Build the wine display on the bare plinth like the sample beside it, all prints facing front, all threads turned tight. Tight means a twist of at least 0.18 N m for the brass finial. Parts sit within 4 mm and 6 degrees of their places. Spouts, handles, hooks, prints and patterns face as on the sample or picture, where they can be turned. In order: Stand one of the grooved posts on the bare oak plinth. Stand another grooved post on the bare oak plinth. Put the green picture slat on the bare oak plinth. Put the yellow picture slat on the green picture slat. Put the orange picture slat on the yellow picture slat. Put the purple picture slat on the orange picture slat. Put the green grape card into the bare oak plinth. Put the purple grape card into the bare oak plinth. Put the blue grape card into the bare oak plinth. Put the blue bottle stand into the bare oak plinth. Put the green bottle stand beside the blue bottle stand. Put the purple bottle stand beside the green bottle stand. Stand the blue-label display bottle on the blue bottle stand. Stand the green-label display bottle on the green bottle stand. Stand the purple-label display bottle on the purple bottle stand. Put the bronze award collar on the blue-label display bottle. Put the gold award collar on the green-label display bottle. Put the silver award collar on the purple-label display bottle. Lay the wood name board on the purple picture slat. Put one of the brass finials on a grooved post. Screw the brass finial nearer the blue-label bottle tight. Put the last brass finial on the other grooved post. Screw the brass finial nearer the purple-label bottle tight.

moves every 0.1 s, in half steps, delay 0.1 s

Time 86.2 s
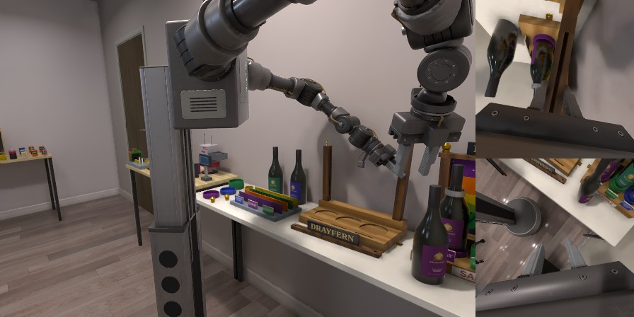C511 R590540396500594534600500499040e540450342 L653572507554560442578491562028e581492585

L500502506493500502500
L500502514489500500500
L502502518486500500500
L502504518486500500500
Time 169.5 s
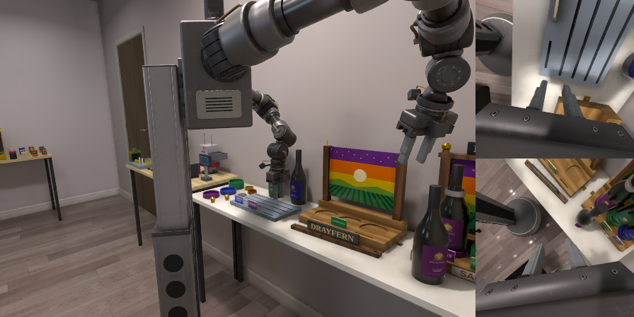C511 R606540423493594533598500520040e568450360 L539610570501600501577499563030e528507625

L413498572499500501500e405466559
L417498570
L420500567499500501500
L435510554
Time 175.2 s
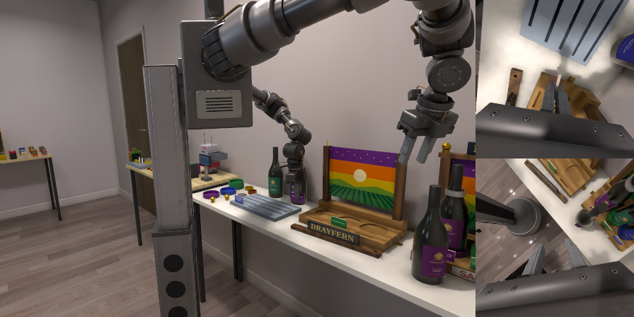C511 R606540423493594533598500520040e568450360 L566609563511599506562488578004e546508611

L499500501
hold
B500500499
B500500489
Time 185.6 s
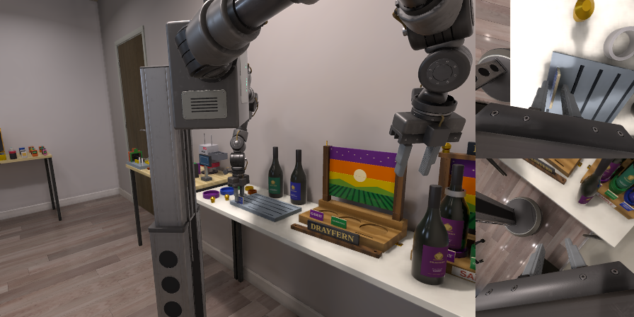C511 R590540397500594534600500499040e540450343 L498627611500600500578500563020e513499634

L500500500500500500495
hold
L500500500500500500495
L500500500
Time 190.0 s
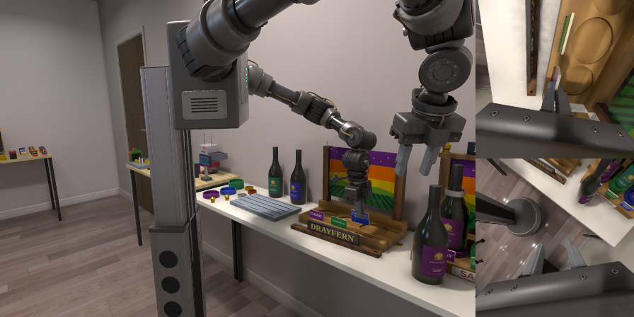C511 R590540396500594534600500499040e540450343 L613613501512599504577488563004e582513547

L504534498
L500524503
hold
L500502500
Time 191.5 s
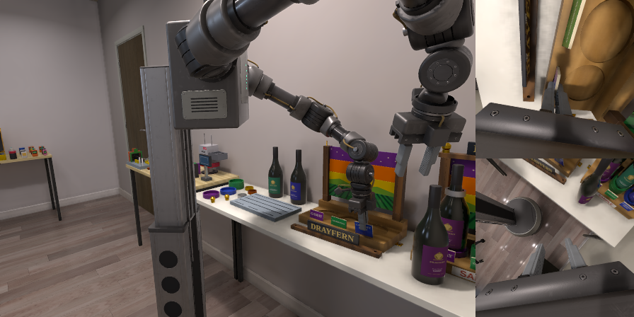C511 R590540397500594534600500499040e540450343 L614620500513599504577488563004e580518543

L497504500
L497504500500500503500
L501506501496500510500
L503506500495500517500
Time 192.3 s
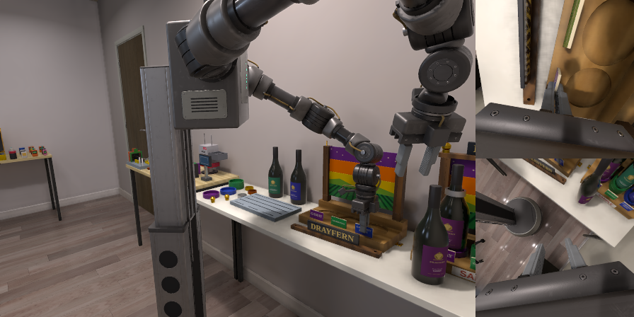C511 R590540396500594534600500499040e540450343 L614623501502600501577498563004e579519537

hold
L497504497501500499500
hold
hold
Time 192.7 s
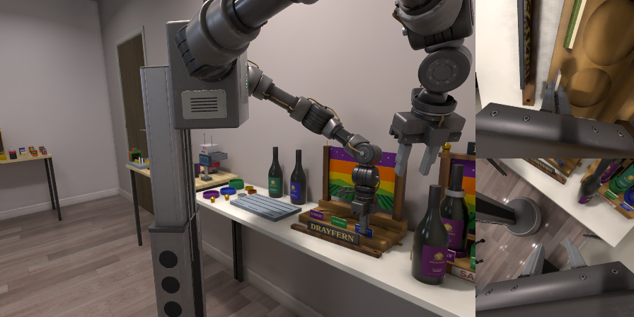C511 R590540397500594534600500499040e540450343 L614623501504600503577495563004e579519536

L497504500499500501526
hold
hold
L499504499500500500500
L500500500
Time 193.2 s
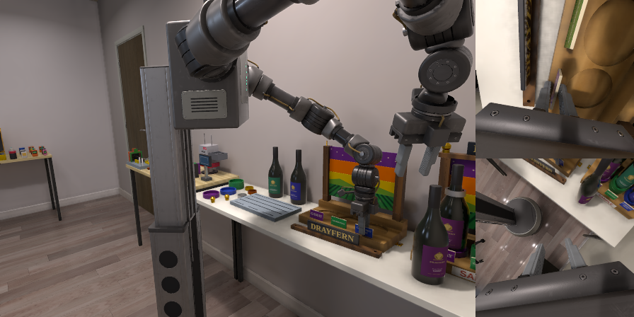C511 R590540397500594534600500499040e540450343 L614624500503600502577496563030e579519536

hold
hold
hold
L500496500
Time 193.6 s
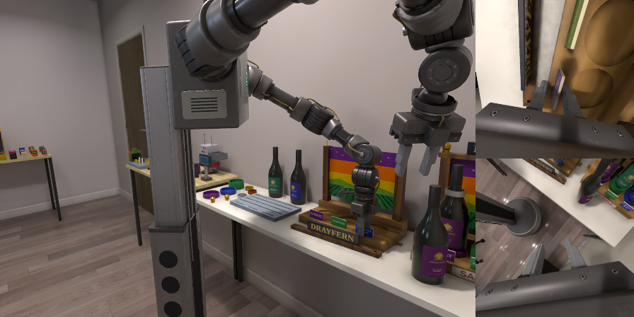C511 R590540397500594534600500499040e540450343 L614624500503600502577496563030e579519536

L500484500
L499470501
L495452506
L488440516
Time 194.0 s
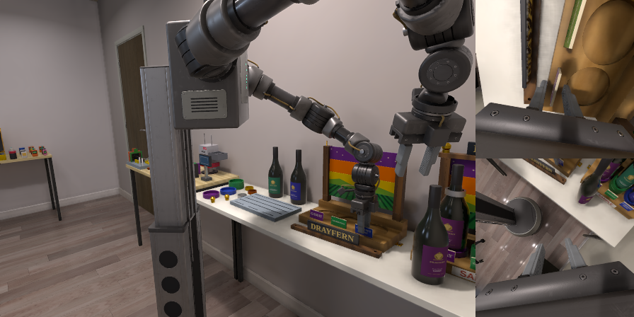C511 R590540396500594534600500499040e540450343 L613618501503600503577496563030e581516541

L470450538499500501500e515472577
L452470559
L440484575
L437486581497500503500
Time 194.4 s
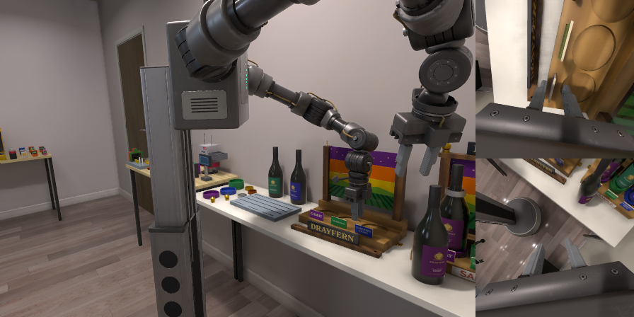C511 R590540396500594534600500499040e540450343 L605611511503600502577496563030e582513559

L434488581
L433488580499500504500
L434488578
L437488578
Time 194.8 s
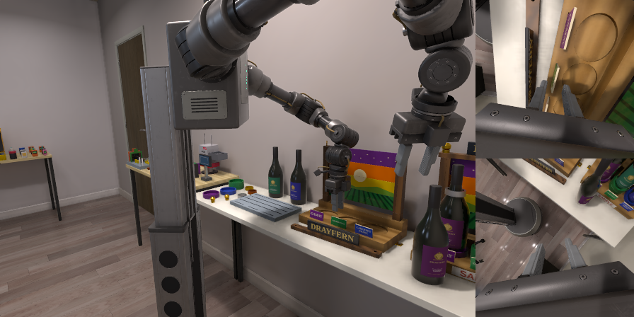C511 R590540397500594534600500499040e540450343 L592608528502600501577498563030e576512580

L440494575499500501500
L445500567497500503500e465486569
L464514543e476496540
L485526519
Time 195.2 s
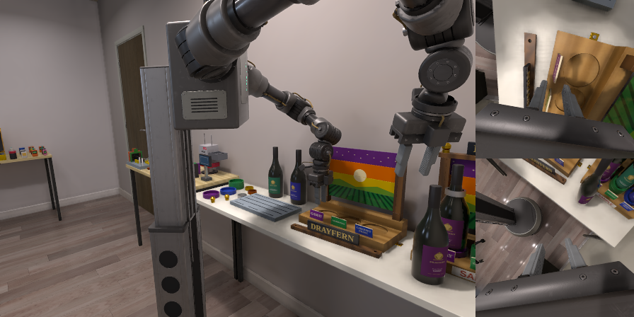C511 R590540397500594534600500499040e540450343 L581607541501600500577500563030e569510594

L496522504
hold
L501500499
hold
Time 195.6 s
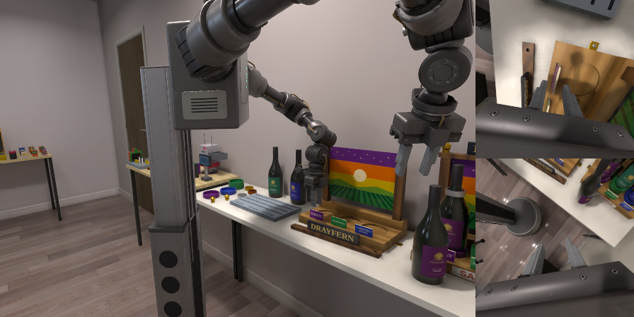C511 R590540396500594534600500499040e540450343 L580611542500600500577500563030e568511595

hold
hold
hold
L503506500500500500495
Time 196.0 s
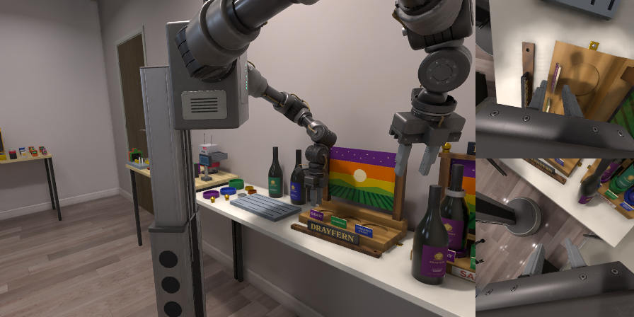C511 R590540397500594534600500499040e540450343 L580611542500600500577500563030e568511595

L504512501
L503520503
L503528503501500501495
L501532501
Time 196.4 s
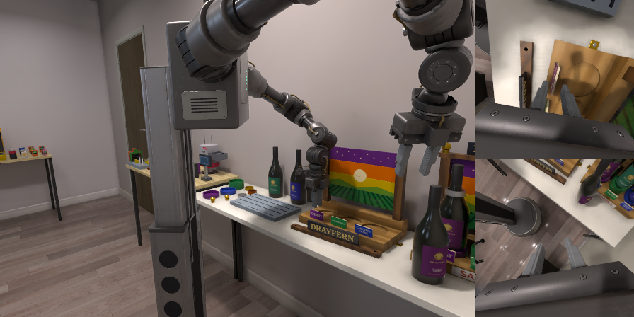C511 R590540397500594534600500499040e540450343 L581614542500600500577500563020e567513593

L500530500501500499495
L500522500
L500516500
L500508500
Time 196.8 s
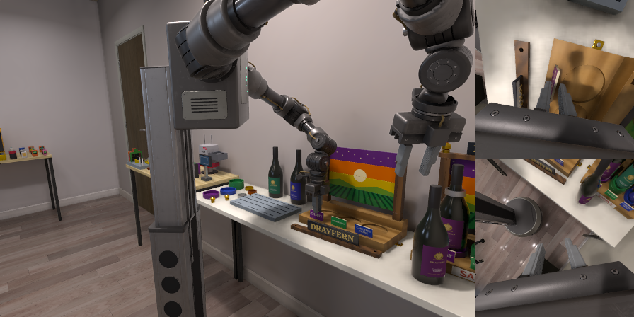C511 R590540397500594534600500499040e540450343 L581619542500600501577499563015e567516592

hold
hold
L497500497500500500497
L494500495
L491500495
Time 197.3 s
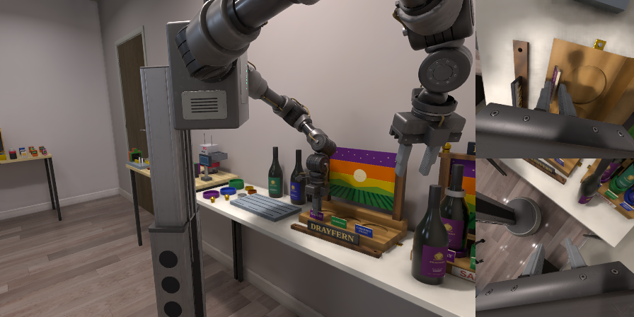C511 R590540397500594534600500499040e540450343 L581620542500600501577499563015e566517591

L493500496
hold
L497500497
hold
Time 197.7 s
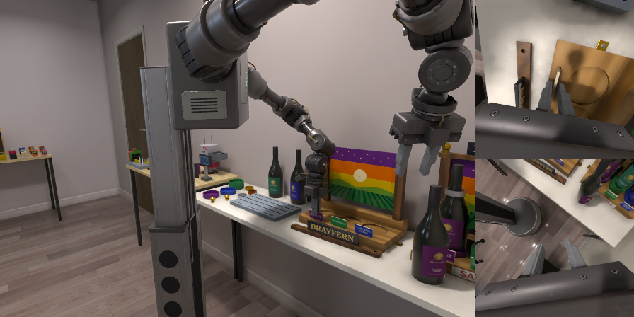C511 R590540397500594534600500499040e540450343 L580620541500600501577499563012e566517591

L497500497
hold
hold
hold
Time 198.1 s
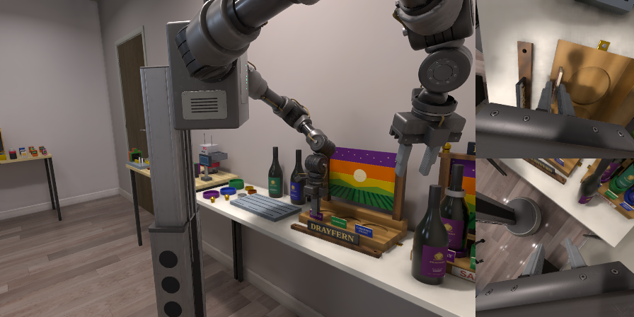C511 R590540397500594534600500499040e540450343 L580620541500600501577499563012e566517591

hold
L503498503
L507496507
L507488507
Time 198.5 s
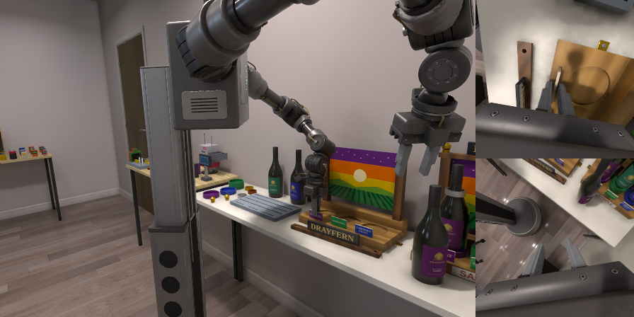C511 R590540397500594534600500499040e540450343 L580620541500600501577499563012e566517591

L503476503
L500458500
L500450500
L500464500
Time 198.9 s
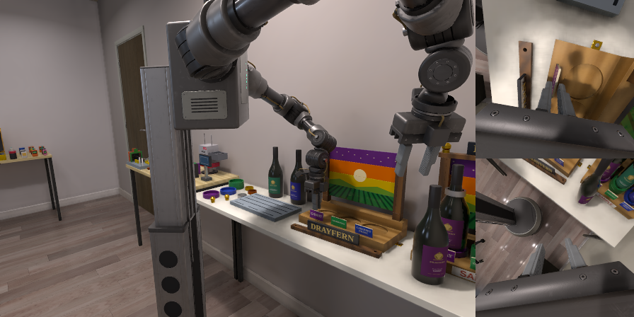C511 R590540397500594534600500499040e540450343 L581611542501600500577499563012e567513594

L500486500
hold
hold
L486502517497494500540
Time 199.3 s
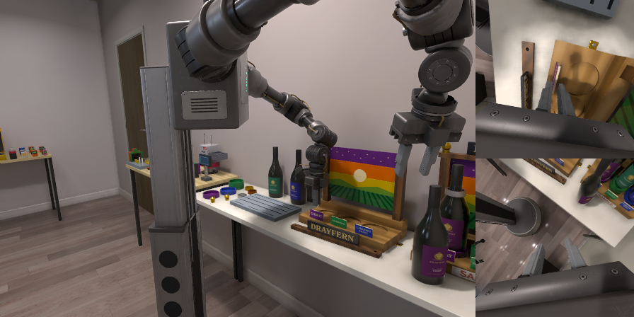C511 R590540397500594534600500499040e540450343 L581611542500600501577499563012e568512594

L467502538497486497540
L448502564497478497540e450488568
L437502581496472496540e433482582
L430504588494468495540e416478591
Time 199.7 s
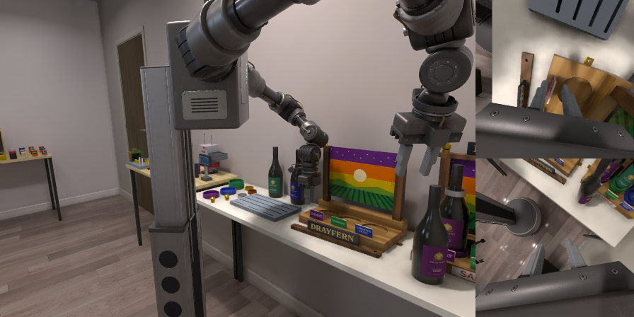C511 R590540397500594534600500499040e540450343 L572611553502600498568500574042e558510607

L429506590496468493540
L430504588496470493540
L430504588496468493539
L430502588497468494500
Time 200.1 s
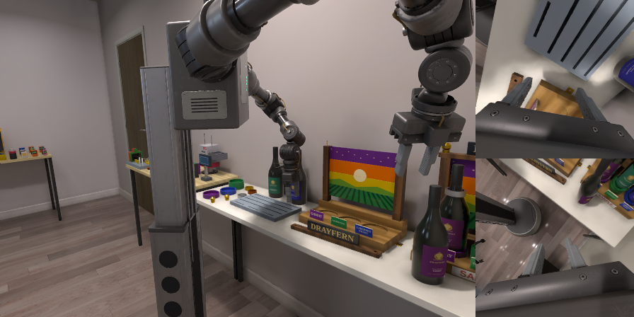C511 R590540397500594534600500499040e540450343 L557612572508600496549499587100e538504624

L430504588497468494500
L430504591496468493500
L430504591497470492500
L430502591498470493500
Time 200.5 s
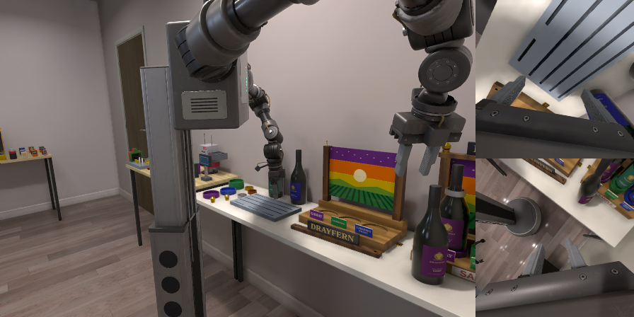C511 R590540397500594534600500499040e540450343 L543613591513599497527500596110e522495634

L430504591498468493500
L432504590498468493500
L430504591500468492500
L432502590500468492500
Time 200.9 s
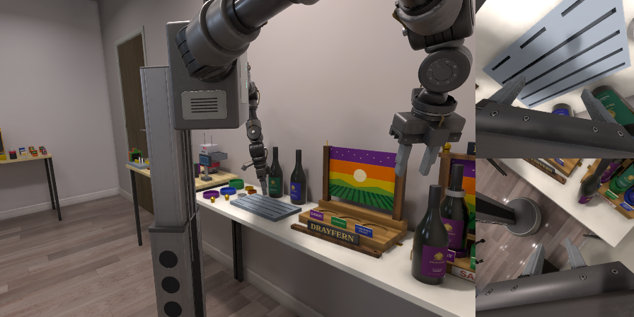C511 R590540397500594534600500499040e540450343 L526614613519598500502500600110e512487637

L430502591500468492500
L430504591500468492500
L429504592501468493500
L430504591501468493500
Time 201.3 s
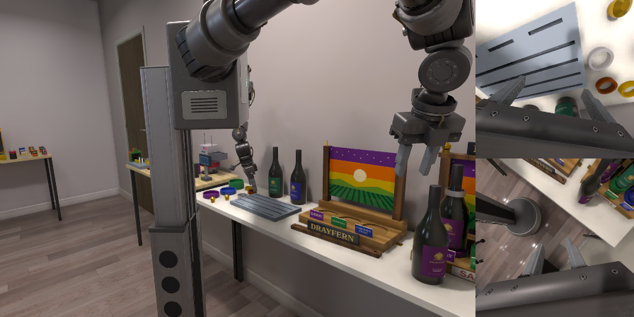C511 R590540397500594534600500499040e540450343 L514615629523597504481500598110e508486638

L430504591503468491500
L429504592504468493500
L428504591504468493500
L430504591504468493500e484544491
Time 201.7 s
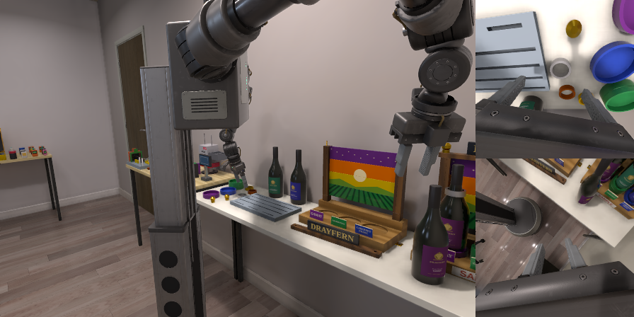C511 R590540397500594534600500499040e540450343 L499615649526596512459500591110e504491637

L429504590503468494500
L433506588505470494500
L436510582505472494500
L456522555504480496500
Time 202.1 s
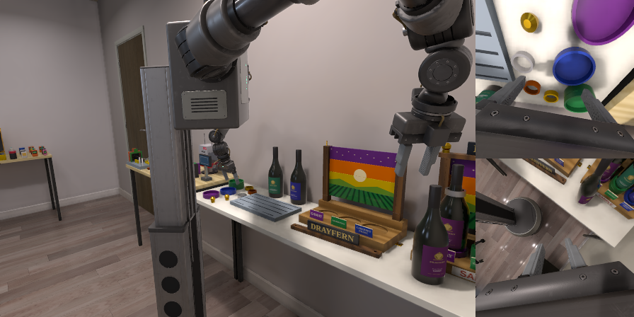C511 R590540397500594534600500499040e540450343 L485617667527594520440500580110e498502635

L478532526
L493526510503496500500
hold
hold
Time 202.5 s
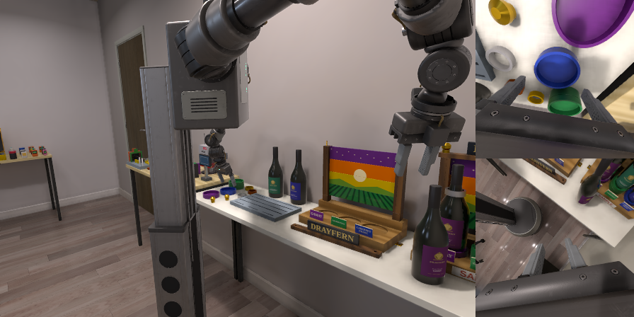C511 R590540397500594534600500499040e540450343 L482621671527594522437500577110e494508632

hold
hold
hold
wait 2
L499512499
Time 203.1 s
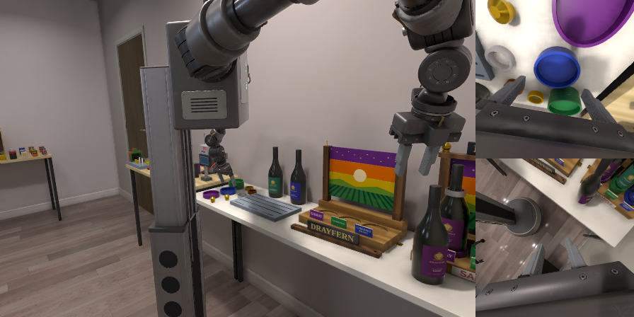C511 R590540397500594534600500499040e540450343 L482621671527594522437500577110e494508632

L497524497499500501500
L496538496
L496544499
L499540499
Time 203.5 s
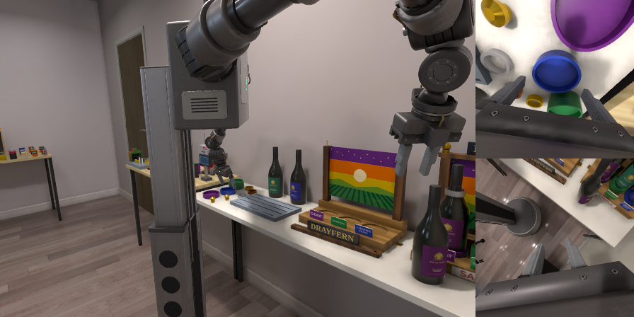C511 R590540397500594534600500499040e540450343 L482627671526594521437500577110e491514629

L500528500
hold
L500504500
hold
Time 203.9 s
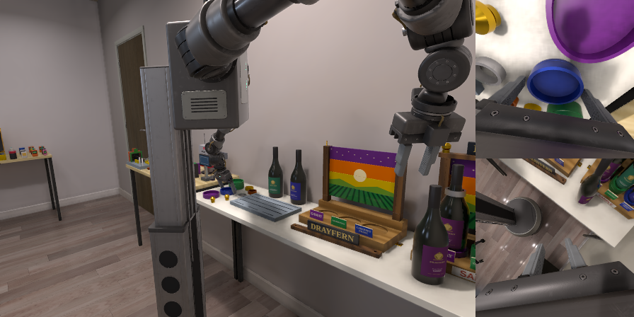C511 R590540397500594534600500499040e540450343 L482632671526594521437500577110e489518627

hold
L500500500500500500495
hold
L500500500500500500495
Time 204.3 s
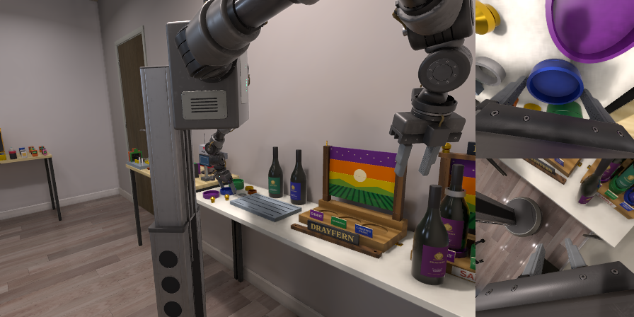C511 R590540397500594534600500499040e540450343 L482632671526594521437500577101e489518627

hold
L500500500500500500495
hold
L500500500500500500495
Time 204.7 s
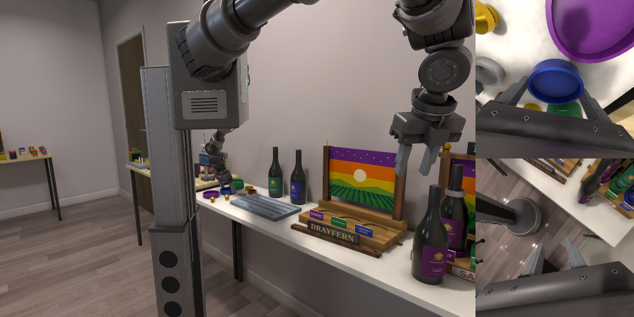C511 R590540397500594534600500499040e540450343 L482632671526594521437500577097e489518627

hold
L501494499
L501470499
L505446494
L523440475500502500500
L545448452500506500500
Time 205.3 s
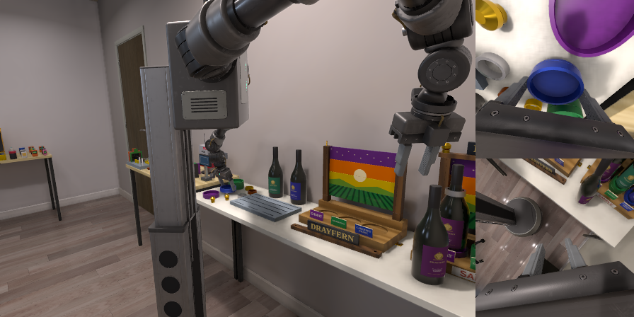C511 R590540397500594534600500499040e540450343 L484624669526594522437500578097e495508632

L563462433499510499500
L574474422499512499500
L580480416500510500500
L583482416500510500500
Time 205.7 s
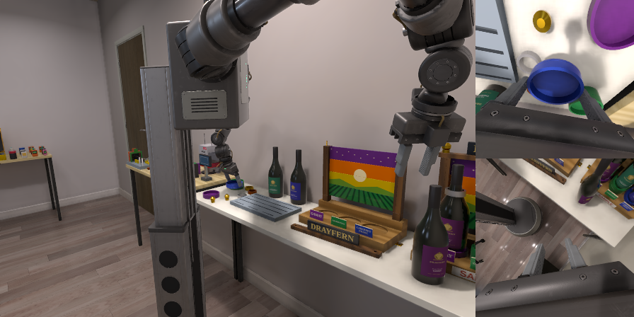C511 R590540397500594534600500499040e540450343 L496618655528594520442500582097e504495637

L581482414499512499500
L581482414499512499500
L581482417499510499500
L581482417500510500500
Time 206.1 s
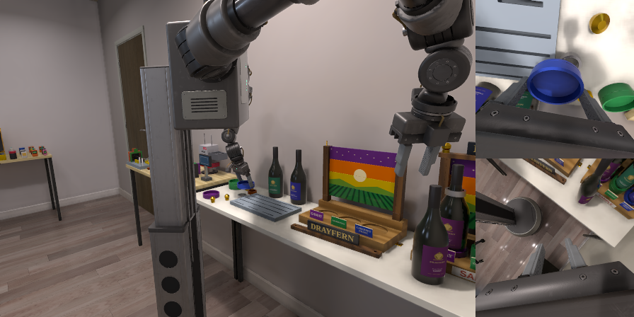C511 R590540397500594534600500499040e540450343 L513614638530594518449500586097e507488638

L580480416500512500500
L580482416499512499500
L581482414500510497500
L580482416500510500500
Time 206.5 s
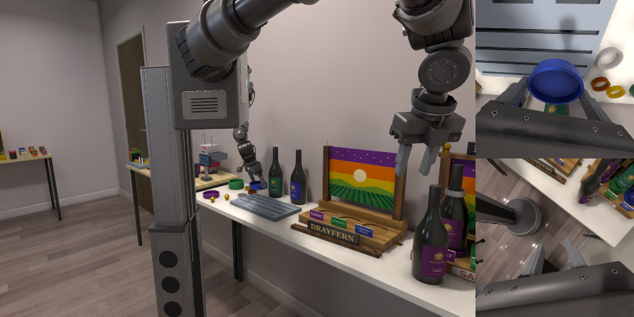C511 R590540397500594534600500499040e540450343 L530610620532594516456500590097e510487638

L580482416500510500500
L580482416499510499500
L578486417499510499500
L580488416500512500500e548536482
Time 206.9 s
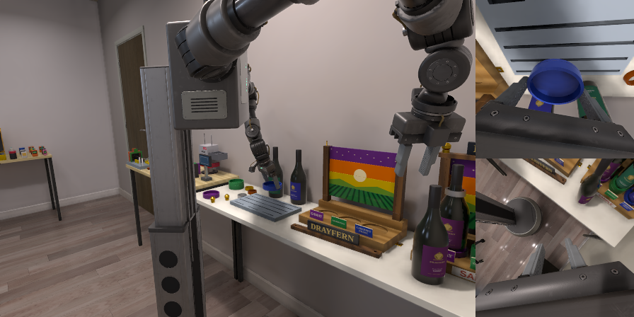C511 R590540397500594534600500499040e540450343 L546606602533593513462500593097e515491636

L580492416500512500500
L583496416501510499500
L581502414500510500500
L581504414500510500500
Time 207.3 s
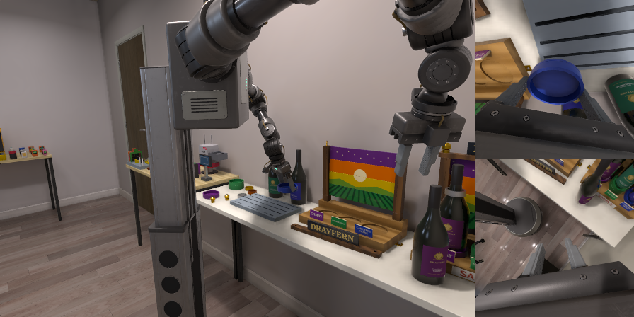C511 R590540397500594534600500499040e540450343 L563605585535593511470500595097e528501630

L580506416500510500500
L580508416501512499500e580548438
L580508416501512499500e580542433
L580508416500510500500e576538429
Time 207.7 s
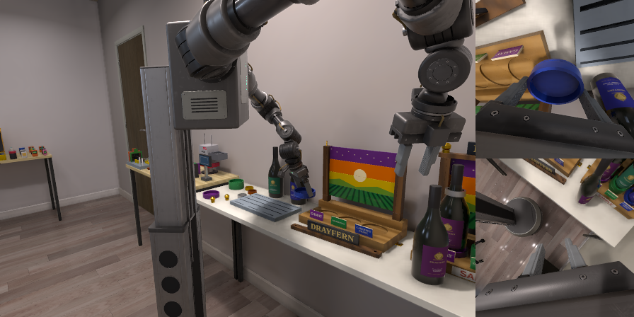C511 R590540397500594534600500499040e540450343 L580607567536593508478500598097e544512617

L578508414500510500500e570534426
L578508414500512500500e567530423
L580508413500512500500e563526422
L581508414499510499500e557522419
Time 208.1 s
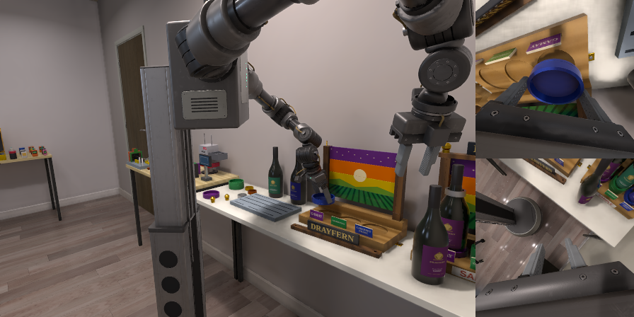C511 R590540397500594534600500499040e540450343 L596609549537593505486500599097e558518601

L581506414500510497500e554516416
L578508417501510499500e550512415
L578506417501510499500e547508412
L578508417499512499500e543506411
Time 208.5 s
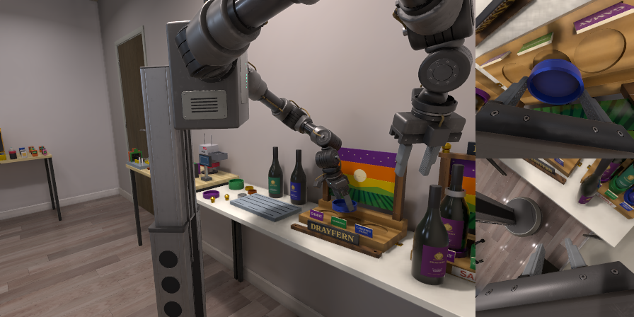C511 R590540397500594534600500499040e540450343 L613610531537593503493500600097e568521583

L576510420499512499500e539504410
L567516429499510499500e532504414
L544526451
L525536474
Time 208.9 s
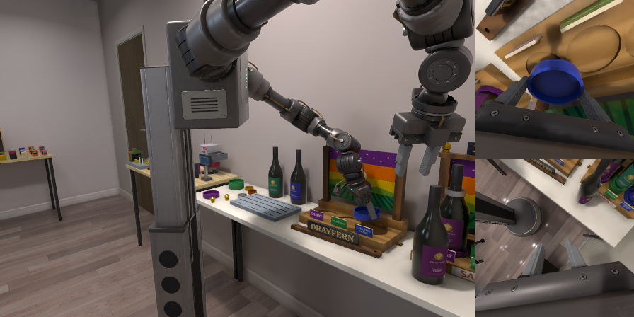C511 R590540397500594534600500499040e540450343 L628614515538593500500500600097e575522566

L508538491501502499500
L501530499
L499518501
hold
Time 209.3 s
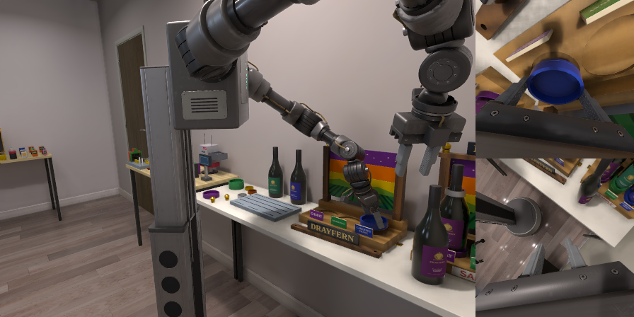C511 R590540397500594534600500499040e540450343 L630620513538592500501500600097e574525561

hold
hold
hold
hold
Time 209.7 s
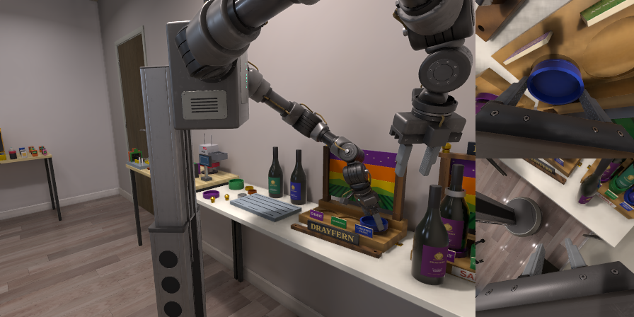C511 R590540397500594534600500499040e540450343 L630621513538592500501500600097e574525561

hold
L500506497
L500512494499500501500
L498514496
L500510500
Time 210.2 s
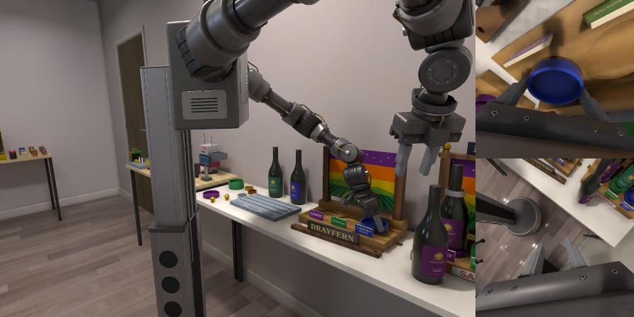C511 R590540397500594534600500499040e540450343 L630623512538593499501500600097e573526559

L494506500
L493504499
L494504500500498503500
L497506500500498506500
